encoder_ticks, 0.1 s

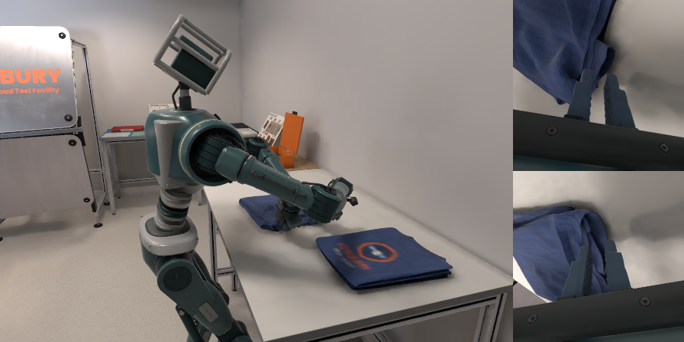R joints 61 34 -77 79 -83 58 37, 515 -71 35, 2 60 -80, -5 -80 -60, 15. L joints 75 -22 -111 67 -105 107 92, 359 -65 34, 15 59 -79, 4 -81 -59, 15. Torso joints 422. Base. Camera -201 -1052 581, 39 87 -28, 91 -41 -1
2744,2437,1170,2950,1106,2703,2464,15,2905,1800,788,2809,857,3271,3092,15,422,0,0,2048

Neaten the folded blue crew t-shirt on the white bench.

2765,2442,1155,2964,1083,2723,2497,15,2913,1811,805,2834,854,3252,3100,15,422,0,0,2048
